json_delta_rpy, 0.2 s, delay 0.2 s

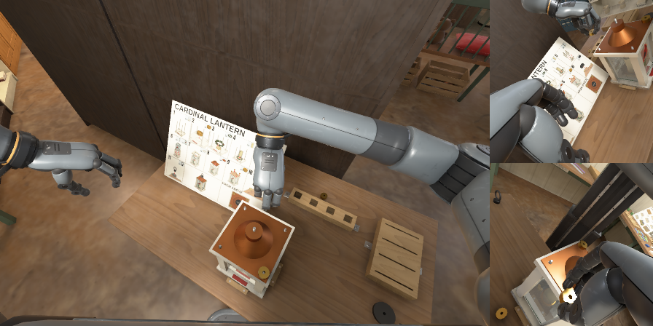R 404 -59 1097, 0 0 -100, -100 10 0, 16, tips 17 30 123, 25 63 125, 6 62 124, -14 43 56. L 385 329 1168, -1 1 -100, -50 87 1, 45, tips 17 -16 123, 26 -77 125, 6 -77 125, -13 -40 66. Base. Head 1 53. Camera 124 1 1600, 60 1 -80, 2 -100 0

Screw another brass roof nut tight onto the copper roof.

{"right": {"position": {"x": -3.4, "y": 18.8, "z": -11.3}, "rotation": {"roll": -0.2, "pitch": 0.1, "yaw": 6.0}, "grip": 0.01}}
